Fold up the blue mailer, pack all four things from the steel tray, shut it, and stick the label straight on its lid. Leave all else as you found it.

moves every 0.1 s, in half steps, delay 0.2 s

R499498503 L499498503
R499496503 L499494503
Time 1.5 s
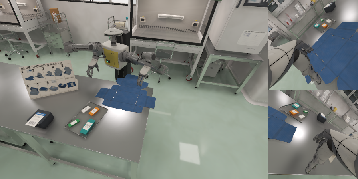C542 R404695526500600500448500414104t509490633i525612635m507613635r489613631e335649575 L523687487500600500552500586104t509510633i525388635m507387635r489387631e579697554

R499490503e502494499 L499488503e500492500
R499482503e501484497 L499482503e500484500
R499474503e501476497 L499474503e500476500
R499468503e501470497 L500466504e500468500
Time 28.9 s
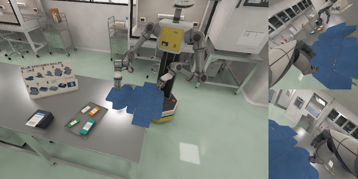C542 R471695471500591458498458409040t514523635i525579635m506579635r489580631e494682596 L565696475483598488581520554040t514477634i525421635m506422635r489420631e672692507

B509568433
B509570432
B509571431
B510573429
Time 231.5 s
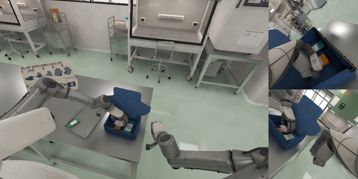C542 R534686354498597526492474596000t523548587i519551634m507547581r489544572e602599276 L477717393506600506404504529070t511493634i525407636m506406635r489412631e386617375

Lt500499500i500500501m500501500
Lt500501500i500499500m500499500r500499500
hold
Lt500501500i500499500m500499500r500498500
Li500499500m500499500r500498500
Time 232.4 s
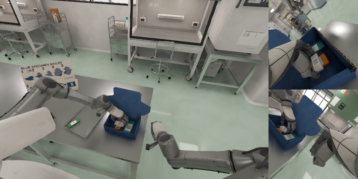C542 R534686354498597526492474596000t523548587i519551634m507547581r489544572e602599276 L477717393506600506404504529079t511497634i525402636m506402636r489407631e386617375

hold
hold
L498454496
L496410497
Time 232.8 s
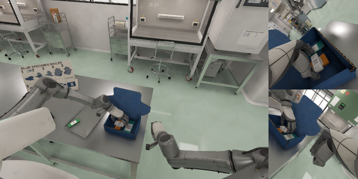C542 R534686354498597526492474596000t523548587i519551634m507547581r489544572e602599276 L477717393506600506404504529084t510499634i525399636m507399636r489398631e386617375

L496394500
L488404497498502501500t500499500m500501500r500501500
L451442499498508501500i500498500m500500499r500502500
L412482502500514500500t500495501i500501500m500501500r500505500
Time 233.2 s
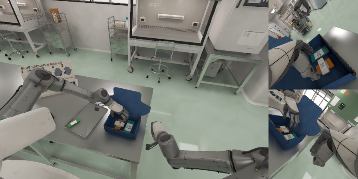C542 R534686354498597526492474596000t523548587i519551634m507547581r489544572e602599276 L477699393506600506404504529084t510499634i525399636m506399636r489398631e383605375

L393502505500516500500t500499500i500499500m500501500r500501500
L390504502498518501500t501497499i500503499m500505500r500503500
L392504501498518501500t500498499m500505500r500503500
L394504502498516501500t501496500i500504500m500505500r500505500
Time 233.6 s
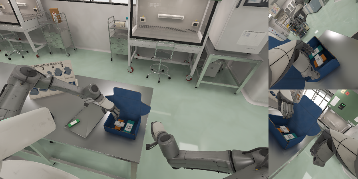C542 R534686354498597526491474596000t523548587i519551634m507547581r489544572e602599276 L459695393506600506408504539081t511497634i525399636m506400635r489401631e371599372

L394504502498516501500t501495500i500505500m500504500r500504500
L392504501499516503500t501495500i500506500m500505500r500504500
L392504501499516503500t501496500i500505500m500504500r500503500
L393504503500518500500t501496500i500506500m500504500r500504500
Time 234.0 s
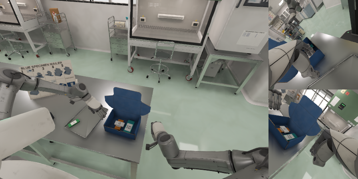C542 R534686354498597526492474596000t523548587i519551634m507547581r489544572e602599276 L436696394507600505414504550069t512491634i525405635m506407635r489407631e355600366

L392504501498518501500i500502500m500501500
L393504503499516503500t500493500i499504500m500502500r500505500
L394504502499516503500t500498500i500503500m500503500r500502500
L394502502499516503500t501497500i500505500m500505500r500504500
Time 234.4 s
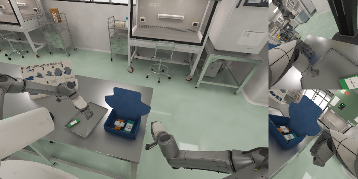C542 R533686354498597526491474596000t523548587i519551634m507547581r489544572e602599276 L413697394508600504421504561060t512487634i525410635m506411635r489411631e344600360

L401504501501516502500t500499500i500501500m500501500e482498486
L416506501500514500500t500493500i500503500m500501500
L449510500t500499500m500502500
L482514500499502503500t500495500i500504500m500503500
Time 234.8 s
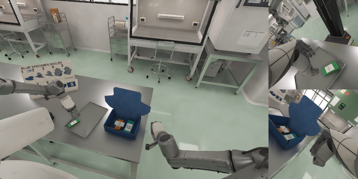C542 R533686354498597526491474596000t523548587i519551634m507547581r489544572e602599276 L391697395508600503429504570053t513483634i525414635m506414635r489415631e337599354

L499510498t500502500i500501500m500502500
hold
Li500499500
hold
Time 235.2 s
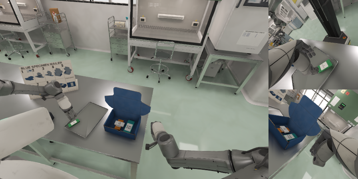C542 R533686354498597526491474596000t523548587i519551634m507547581r489544572e602599276 L387700395508600502430504571047t514480634i525417635m506417635r489416631e336601354

hold
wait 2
L504498498
hold
hold
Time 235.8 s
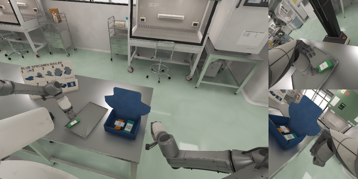C542 R533686354498597526491474596000t523548587i519551634m507547581r489544572e602599276 L387700395508600502430504571049t513482634i525417635m506417635r489416631e336600354

hold
L501536497
L504574498500502500500
L502580499
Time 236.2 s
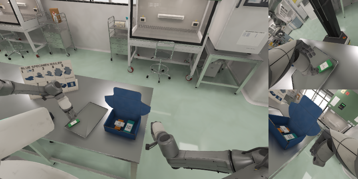C542 R533686354498597526491474596000t523548587i519551634m507547581r489544572e602599276 L387701395508600503430504571049t513482634i525417635m506417635r489416631e336600354

L502566499
L501552497
L500542496
L500524496
